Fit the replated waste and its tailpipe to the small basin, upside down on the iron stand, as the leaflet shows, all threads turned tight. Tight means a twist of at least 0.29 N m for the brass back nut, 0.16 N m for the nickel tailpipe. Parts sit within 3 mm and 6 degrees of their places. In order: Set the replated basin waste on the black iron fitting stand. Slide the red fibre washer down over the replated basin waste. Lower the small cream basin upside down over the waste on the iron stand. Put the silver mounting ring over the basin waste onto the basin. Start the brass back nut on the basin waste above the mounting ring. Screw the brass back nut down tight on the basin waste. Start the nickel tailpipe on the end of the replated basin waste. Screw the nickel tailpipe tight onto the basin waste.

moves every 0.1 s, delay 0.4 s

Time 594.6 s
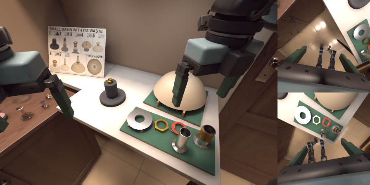C539 R536548301501600500597499525110e610512293 L451549287501600500597499524110e385509248 E486539

hold
R500501500 L500501500
Re501498500 Le499498500
Re501495500 Le499495500
Re502493500 L500501500e499493499
R500502500e502491499 Le499492499
Re502489499 Le499490499
Re502489500 Le499489499
R500500501e502488500 Le499488499
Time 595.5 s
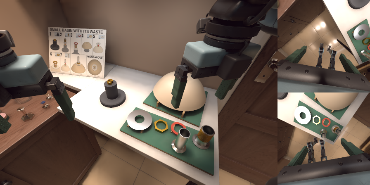C539 R536550301501600500597499525110e610513293 L451551288501600500597499524110e385510249 E486539

Re502487499 Le499488499
Re502488499 Le499489499
R500500500e501490499 L499500500e500490499
Re501491498 L500499500e500492498
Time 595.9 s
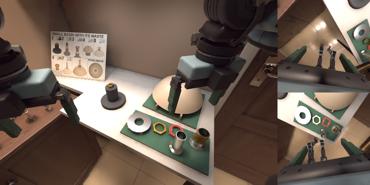C539 R535557303501600500597499525110e610516295 L450559290501600500597499524110e384513250 E486539

R500499500e501494499 L500499500e500494499
Re500498500
hold
hold
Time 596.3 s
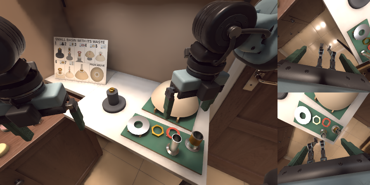C539 R535566307501600499597500525110e610519298 L449568293501600500597499524110e382517253 E486539

R500498500
hold
hold
L499499502500498500500
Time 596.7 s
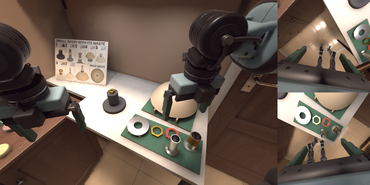C539 R534569307501600499597500525110e610520298 L449570293501600500597499524110e382518254 E486539

L495499506500493498500
L488498512500484495500e490511494
L479498519500474493500e485521492
L468499523500465492500e482528489
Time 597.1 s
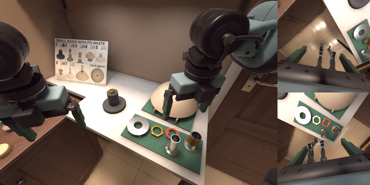C539 R534568307501600499597500525110e610520298 L449570294501600500597499524110e382518254 E486539

L457502525498458491500e479529483
Re500499500 L447505523496454490500e479530479
L439509518495451491500e480531476
L435513511494452492500e482528474
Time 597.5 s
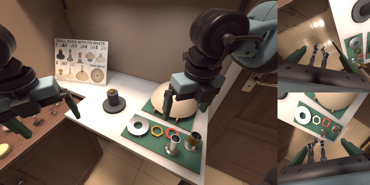C539 R534568307500600499597500525110e610520298 L444569299507600501588493546110e379523252 E486539

L436513504493455493500e485523474
L443512499493461495500e489517478
L455512496494471497500e492512482
L470508496496481499500e495508488
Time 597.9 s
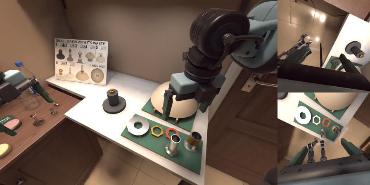C539 R534568307501600499597500525110e610520298 L418572309521598505527489596110e370536243 E486539

L487503498498491500500
L497501500
L500501500500500500500
L500500500
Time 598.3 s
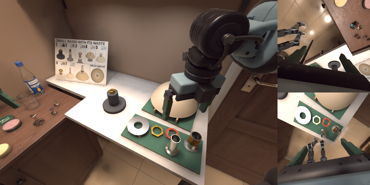C539 R534568307501600499597500525110e611520298 L394577309525597508474499596110e364544233 E486539

hold
R500501501
R501502504500498500500
R502505510500494501500
R504509516500491502500e506516502
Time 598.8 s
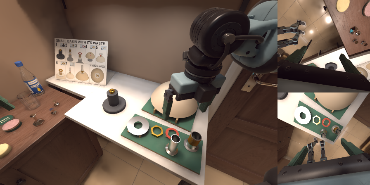C539 R534568307501600499597500525110e610520298 L392578309525597508469500595110e364545231 E486539

R507513522501489502500e506522503
R510517526501487502500e508526502
R514520528501485501500e509528501
R518523528501485500500e509529499 Le500502500
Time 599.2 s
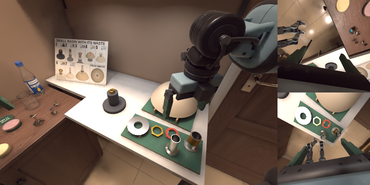C539 R535570310499600499595501531110e611521298 L392577309525597508469500595110e364545231 E486539

R521523526501487499500e509526497
R522522522501489498500e508522496
R521520517501491498500e508519495
R516516512500493498500e506514496
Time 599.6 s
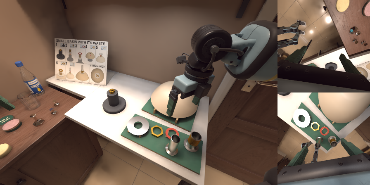C539 R540578322497600500587503550110e614533299 L392578309525597508469500595110e364545231 E486539

R510510507500496499500e504509497
R504503503
hold
R500500500
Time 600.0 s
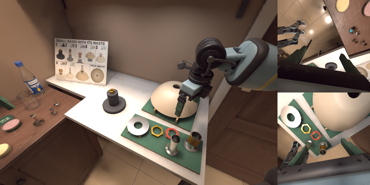C539 R549587331499600500577501563110e618543297 L392577309525597508469500595110e364546231 E486539

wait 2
B501502498
B503505493
B506509487
B508513482
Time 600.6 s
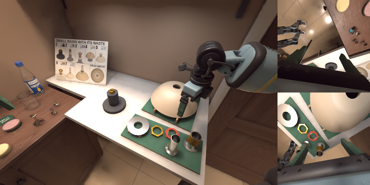C539 R551589332500600500576500565110e619545297 L392578309525597508469500595110e364546231 E486539

B511516477
B513520472
B515523467
B517526462
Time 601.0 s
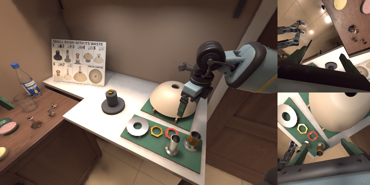C539 R551589332500600500576500565110e619545297 L392577309525597508469500595110e364546230 E486539

B519528459
B521531456
B523533453
B524534451
